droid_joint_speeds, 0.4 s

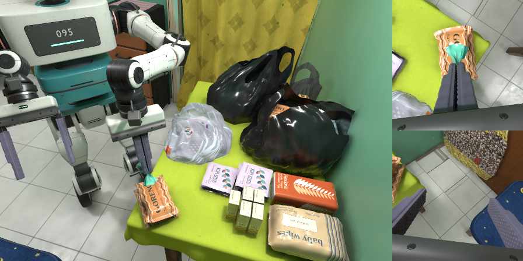R joints 97 43 -92 126 -124 88 89, 510 -154 198, 64 -5 -76, -7 -100 0, 106. L joints 85 12 -71 65 -111 96 45, 609 69 165, 20 -2 -98, -8 -100 0, 2. Torso joints 266. Camera 1024 -28 674, -63 38 -67, 50 87 2

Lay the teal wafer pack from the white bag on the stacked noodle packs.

[0.00, 0.00, 0.00, 0.00, 0.00, 0.00, 0.00, 0.17, -0.04, -0.21, -0.07, -0.53, -0.07, -0.24, -0.28, 0.97, 0.000]
